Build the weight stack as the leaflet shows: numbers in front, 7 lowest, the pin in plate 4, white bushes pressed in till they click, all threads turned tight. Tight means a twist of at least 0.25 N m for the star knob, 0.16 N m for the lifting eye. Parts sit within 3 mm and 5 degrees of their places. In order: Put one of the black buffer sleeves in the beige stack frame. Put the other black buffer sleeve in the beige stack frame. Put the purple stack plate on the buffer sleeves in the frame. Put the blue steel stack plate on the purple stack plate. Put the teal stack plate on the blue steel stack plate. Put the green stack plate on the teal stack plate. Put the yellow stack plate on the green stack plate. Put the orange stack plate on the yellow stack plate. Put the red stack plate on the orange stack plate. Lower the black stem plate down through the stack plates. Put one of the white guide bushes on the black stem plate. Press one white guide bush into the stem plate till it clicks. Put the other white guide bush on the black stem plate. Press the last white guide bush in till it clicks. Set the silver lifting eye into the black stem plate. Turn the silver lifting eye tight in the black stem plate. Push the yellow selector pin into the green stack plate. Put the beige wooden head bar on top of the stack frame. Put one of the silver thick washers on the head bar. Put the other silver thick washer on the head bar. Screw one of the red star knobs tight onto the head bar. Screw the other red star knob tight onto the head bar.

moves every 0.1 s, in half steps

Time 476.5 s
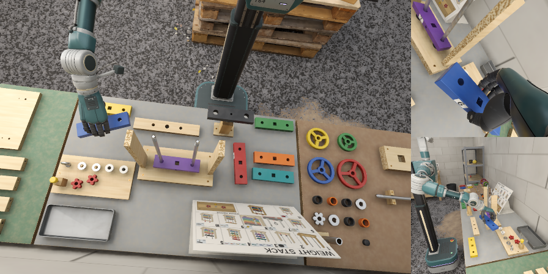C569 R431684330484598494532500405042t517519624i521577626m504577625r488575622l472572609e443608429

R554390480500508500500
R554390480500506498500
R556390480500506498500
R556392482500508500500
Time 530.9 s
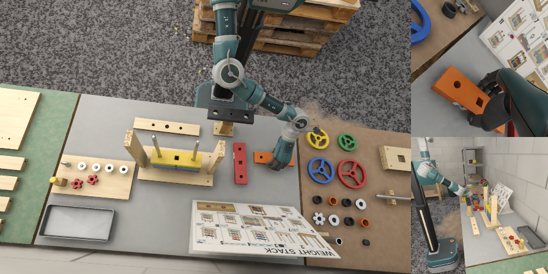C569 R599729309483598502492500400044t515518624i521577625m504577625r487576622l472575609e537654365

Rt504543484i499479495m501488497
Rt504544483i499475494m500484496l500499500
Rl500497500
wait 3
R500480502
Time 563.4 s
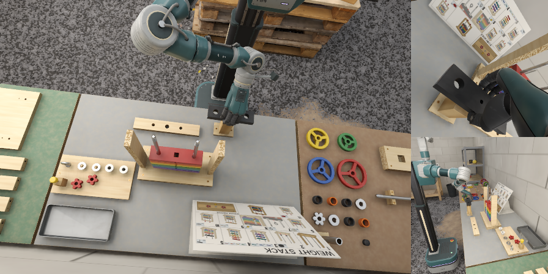C569 R546691343483599502490500400043t516518624i520577625m504577625r488577622l473573610e482608359

R502470502
R502450502498500502500
R504434502
R504420504
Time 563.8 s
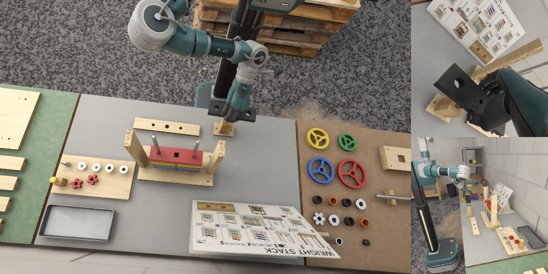C569 R546684343482598502490500401043t517518625i520577626m504576626r488576622l473573610e481605360

R504420502
R502426500e485450510
R498434498t500544483i500475493r500494499e487450511
R489434489
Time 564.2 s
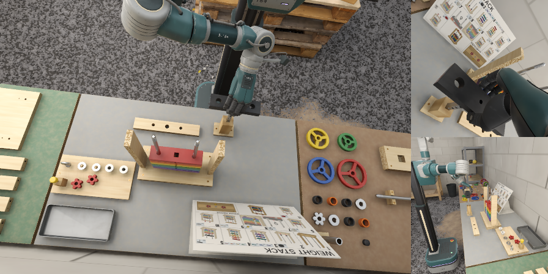C569 R546670343483598502490500400043t517518625i520577626m503576626r488576622l473573610e479596361

R475434477
R456436463
R442436450
R435434443e441468567
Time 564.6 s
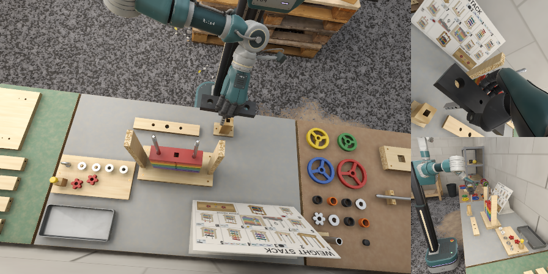C569 R535657334483598502490500401043t517518625i521577626m504576626r488576622l473573610e469588371

R433430441498498500500e449470568
R435430443e458478561
R435430443e464484554
R433434441e473488545
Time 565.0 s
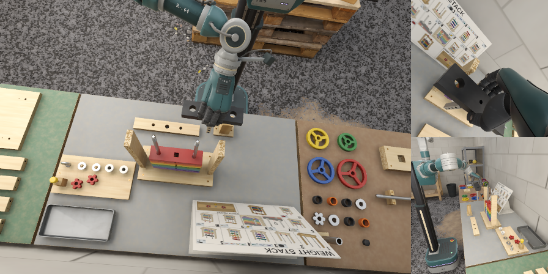C569 R520644321483599502491500400043t517518625i520576626m504576626r488576622l473573610e459584383

R429440439e478490539
R427448440t499544483m501486496r501493498e483494530
R425454438498498500500e487500524
R429464441e492502515
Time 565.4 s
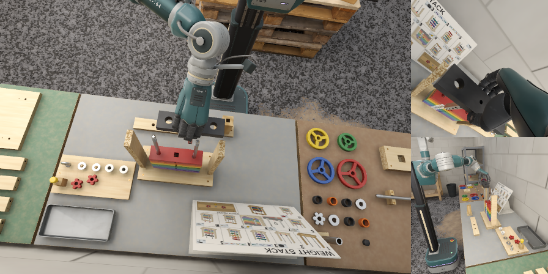C569 R503636308483599502492500400043t516518625i521576626m504576626r488576622l473573610e455583390

R438474448e497502506
R460488464e500506498
R482506484e500506498
R498510498
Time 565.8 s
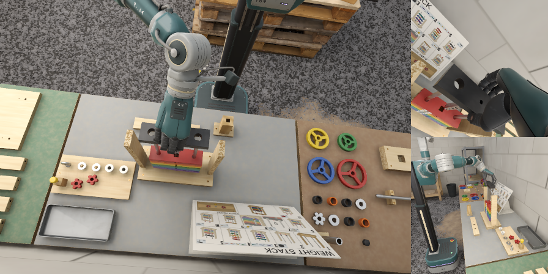C569 R495637301483599502492500400043t515518625i521576626m504576626r488576622l473573610e455584391

R502500502
Rr500494499
hold
R504490504500500502500
hold
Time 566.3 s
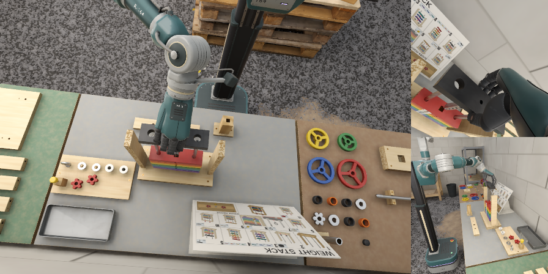C569 R495638301483598501492500400043t515518625i521576626m504576626r488576622l473573610e455584391

R504492504
R506500503500500502500
R506510503500500504500
R504524502
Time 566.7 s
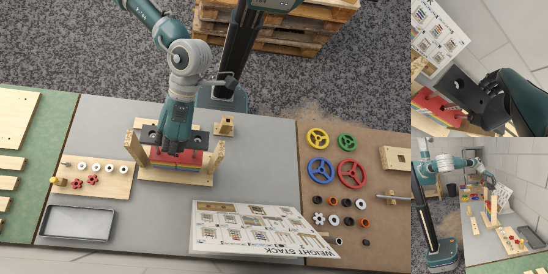C569 R495641301481598502492500400043t515518625i521576626m504576626r488576622l473573610e455585390

R502528502500500502500
R502526504
R504518504
R504520504
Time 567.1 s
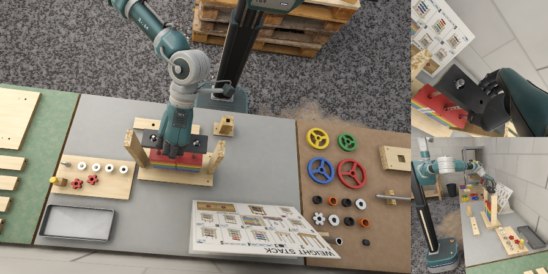C569 R495648301481598502492501400043t515518625i521576626m504576626r488576622l473573610e455587389

R502528504
R502546502e503514492
R502560502e505520487
R504568504e505526487
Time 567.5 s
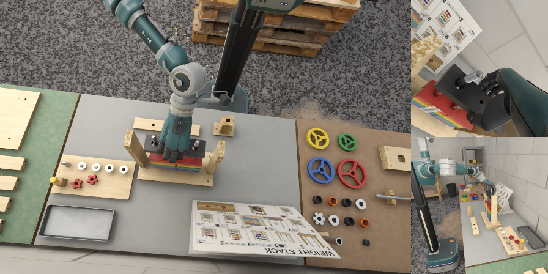C569 R494661301481598502492501400043t515518625i521576626m504576626r488576622l473573610e455591387

R504568504e506528485
R502570504e506532485
R502560502e507526487
R502544504e507522487
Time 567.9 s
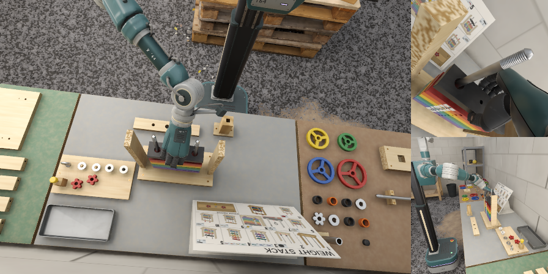C569 R495677301480598502492501400043t515518625i521576626m504576626r488576622l473573610e457597384

R502526504e505518491
R502514502e503510494
R502512504e501510494
Re504504498
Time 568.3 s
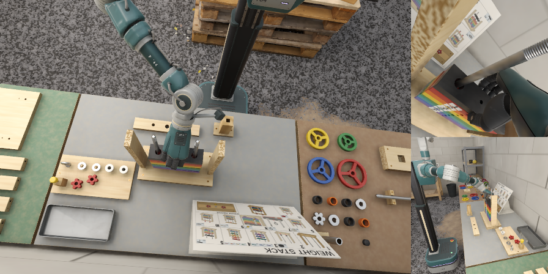C569 R495681301480598502492500400043t515518625i521576626m504576626r488576622l473573610e457600383

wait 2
Rt500542484i500477494m500487496
R500500504t499521495i500489498m500493498r500497499
Rt500499500i499500500m501500500r500501500
R500500504i500501500m500501500l500501500
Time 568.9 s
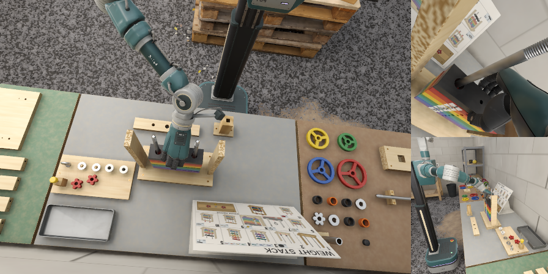C569 R495681301480598502492500400045t515517625i521577626m504577626r488577622l473573610e457600383

Rt500499500i500501500m500502500r500502500l500502500
Rt499499500i500502500m500502500r500502500l500503500
Rt500498500i500503500m500503500r500503500l500504500
Rt500491500i500509500m500507500r500508500l500510500
Rt500494500i500507500m500506500r500506500l500510500
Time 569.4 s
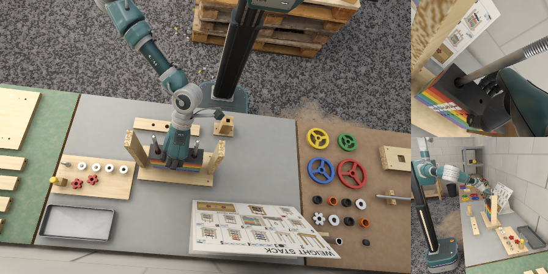C569 R494681301480598502492500400055t515512625i521582626m504582626r488582622l472579610e457601383

Rt500497500i500503500m500502500r500503500
Ri500498500r500499500
R502486502t500501500i500497500
R502464502
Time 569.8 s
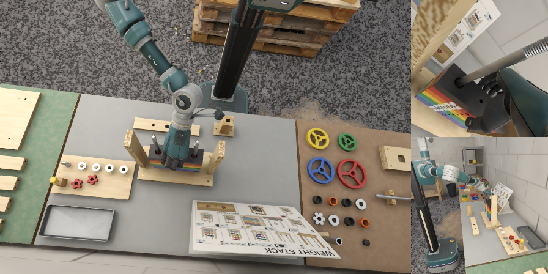C569 R494681301480598502492500400060t515509625i521584626m504584626r488584622l472586610e457600384

R502434502t500501500e495466511
R504410502
R504394502
R502386500
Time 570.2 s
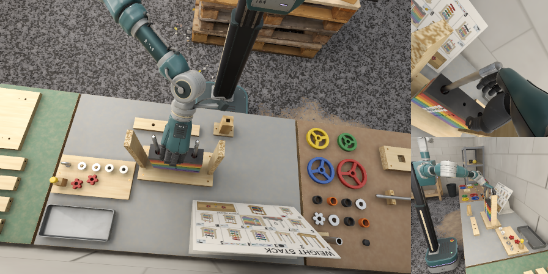C569 R495664301480598502492500400059t515510625i521584626m504584626r488584622l472586610e456593387

R502414502
R504460502
hold
hold
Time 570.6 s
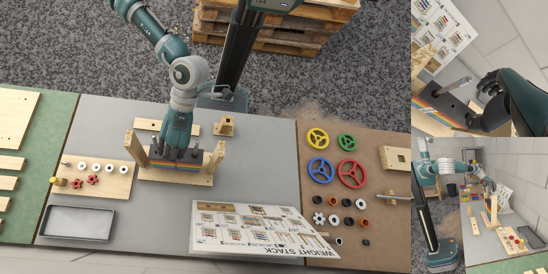C569 R495653301481598502492500400059t515510625i521584626m504584626r488584622l472586610e455589388

hold
R502498504
hold
R502498504
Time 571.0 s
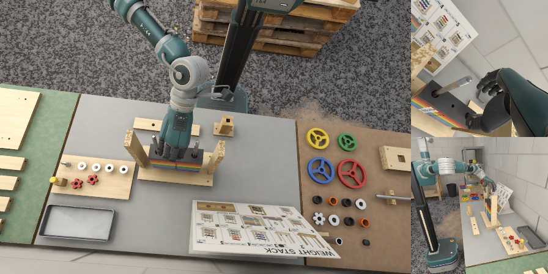C569 R495653301481598502492500400059t515510625i521584626m504584626r488584622l472586610e455589388

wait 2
Rm500499499
Rt500499500i500501500m500498499
Rt500494501i499507501m500488496r500492498l500498500
Rt500486500i497515500m501467477r501470486l503479498
Rt500482499i495518498m502464459r501460466l506459483
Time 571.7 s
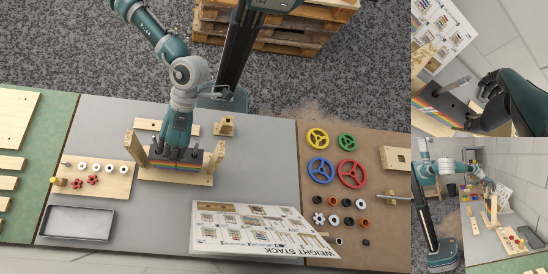C569 R495653301480598502492500400061t515503625i520592627m505567618r488572618l473579610e455589388

Rt500484497i496514497m501476457r502467455l506457459
Rt500491498r501486461l503476457
Ri499503499r501497482l500496472
Rm500500497l500501490
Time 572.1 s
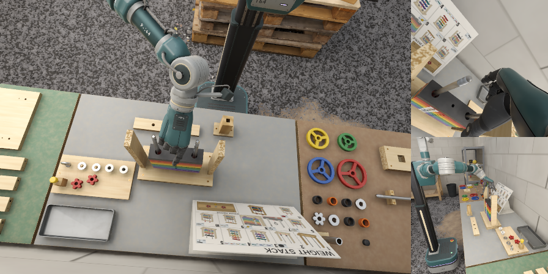C569 R495653301480598502492500400071t515488623i516606624m506543576r490540570l478539564e455589388

Rr500500498l501500497
Rl501500498
Rl501500498
Rr500500498
Rl500500498
hold
Rr500501499
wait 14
R500496502i500498501
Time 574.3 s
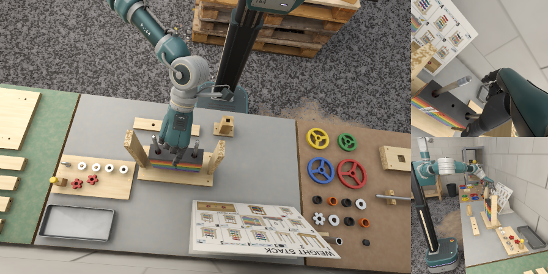C569 R495653301480598502492500400072t515488623i515606624m506544575r490540566l479539560e455589388

R484486504t500506501i500488502
R464476504t500511502i500482502
R438468507500502500500t500512501
R418466507500502498500t500512500i500490500
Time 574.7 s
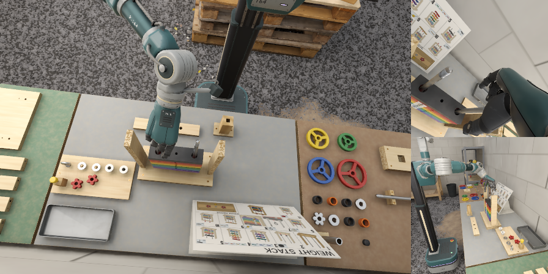C569 R485648302481598502491501400051t515500625i515588626m506544575r490540566l479539560e453589393

R402472507498504496500t500510500i500489500
R394486508497508494500t500511500i500489500e478508553
R392504508499510492500t500511500i500491500
R394518506499512490500t500510500
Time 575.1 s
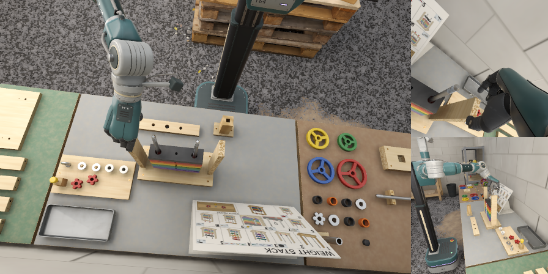C569 R462647303486599502486500401032t515513625i516576626m506544575r490540566l479539560e448591404

R400538505497514488500t500502500i500495499m500500499
R406550504494518485500t501515498i502481496m500500497r500500498l500501498
R418564503492522481500t500502500i499500500m501500500r500500501l500501500
R432574500490526479500t500507499i500497500m501500500r500499500
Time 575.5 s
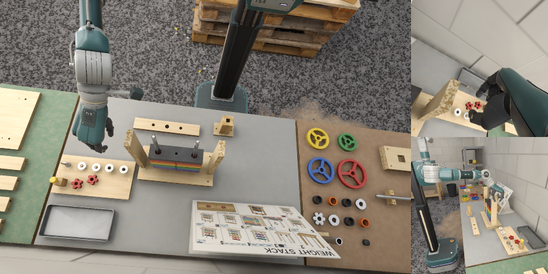C569 R443659304499600499472499404019t516522624i516568625m506543573r490540566l478539559e446597409

R449582496488526479500t499496500i498510501m500500502r500500501l500500501e502518496
R463584496485526477500
R473584495485528477500
R475586497487528477500
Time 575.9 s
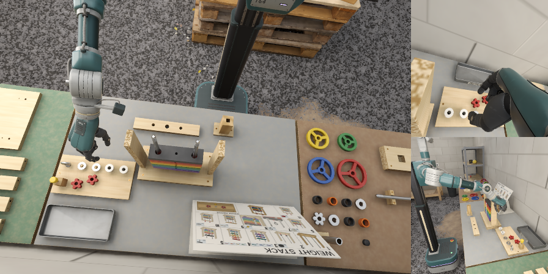C569 R436675302513599490455497411024t515519624i515574625m506543575r490540566l478539559e446601407

R477586494487528477500
R477588494485528477500
R479588496485528477500
R477588496488526479500e518550466
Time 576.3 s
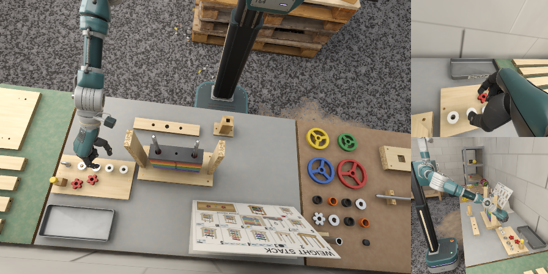C569 R431693300526594477438498422025t515519624i515574625m506543575r490540566l478539559e448610402

R484582498490522483500e520556464
R490576499493516489500e523558473
R496560502495510494500
R502544504498504498500
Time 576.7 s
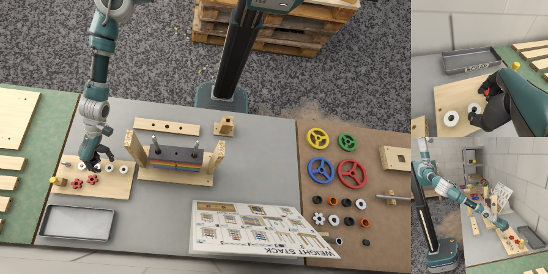C569 R427711299531590468428500430025t515519624i515574625m506543575r490540566l478539559e452621396

R504522502
hold
hold
hold
hold
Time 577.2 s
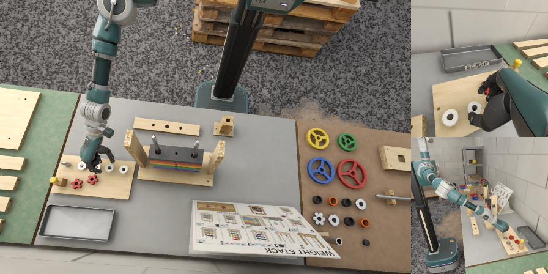C569 R427713299531590468428500430025t515519624i515574625m506543575r490540566l478539559e453624396

hold
R510494503
hold
hold
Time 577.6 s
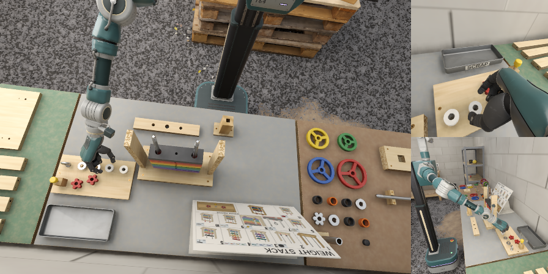C569 R428713299531590468428500430025t515519624i515574625m506543575r490540566l478539559e453623396

hold
R508506503
R508516503498500500500
R508524503
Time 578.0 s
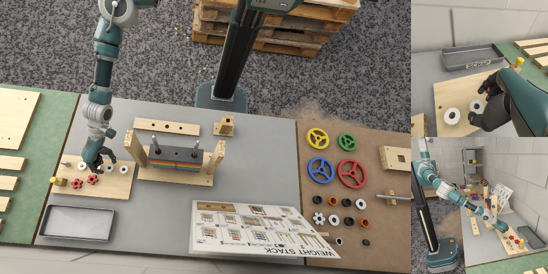C569 R428715299531589468429500430025t515519624i515574625m506543575r490540566l478539559e454626396

R505524506
R507520505
R506516503
R504508502
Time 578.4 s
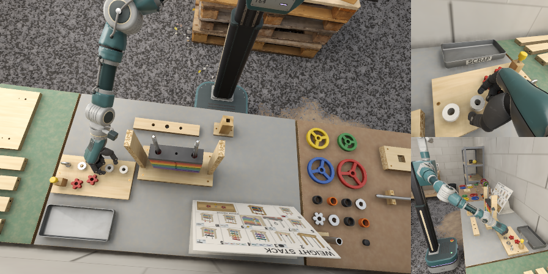C569 R428720299531589468429500430025t515519624i515574625m506543575r490540566l478539559e456631396

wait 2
Rt500502500i500498500
Rt500508500i500493500
Rt500506501i500494501
Rt501505500i501495500m500500499r500500499
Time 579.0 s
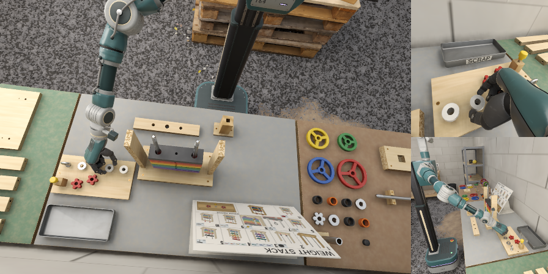C569 R428720299531589468429500430017t515524624i515570625m506543575r490540566l478539559e457632395

Rt500499500i500499500r500500501
Rt500501500i500497500r500500501
Rt500509498i501490498m500500499r500500499l501500499
Rt501517496i502483495m500500497r500500497l501500497
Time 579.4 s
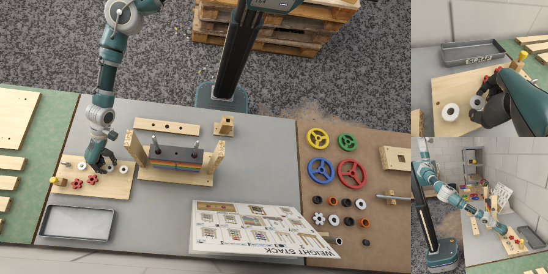C569 R428720299531589468429500430015t515525624i515567626m506543573r490540566l478539559e457632395

Rt501518495i502483494m500500497
Ri502483495m500500497r500500497l501500497
Rt502518495m500500497r500500497
Rt502519495i503483495m500500497r500500497l500500498
